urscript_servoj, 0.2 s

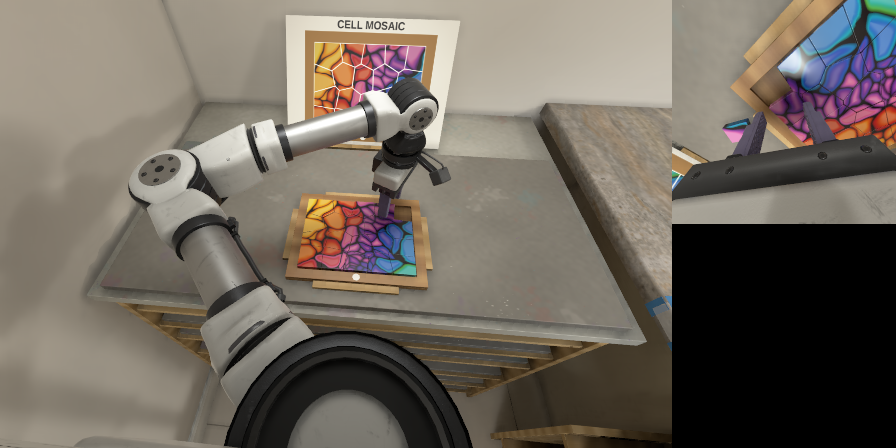R joints -49 89 84 116 88 96 50, 677 -69 64, 0 0 -100, -89 45 0, 52. Torso joints 627. Base. Head 5 53. Camera 243 7 550, 60 5 -80, 9 -100 0
servoj([-0.8469, 1.5620, 1.4593, 2.0163, 1.5334, 1.6761, 0.8660])
rq_move(133)
set_torso([0.627])
set_base([0.000, 0.000, 0.0000])
set_head([0.0915, 0.9268])

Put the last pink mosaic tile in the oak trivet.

servoj([-0.7736, 1.5776, 1.4591, 1.8593, 1.5356, 1.6763, 0.9627])
rq_move(117)
set_base([0.000, 0.000, 0.0001])
set_head([0.0887, 0.9255])
